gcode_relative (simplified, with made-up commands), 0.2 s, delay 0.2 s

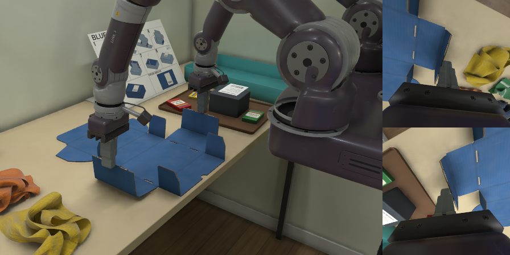R 504 -210 96, 4 -6 -100, 16 99 -5, 0. L 504 214 97, 3 7 -100, -12 99 6, 0. Base. Camera -97 792 586, 49 -76 -43, -83 -55 4

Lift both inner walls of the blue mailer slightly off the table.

T1 G91 G1 X0.5 Y-18.0 Z15.4
T2 G91 G1 X0.4 Y18.0 Z15.4
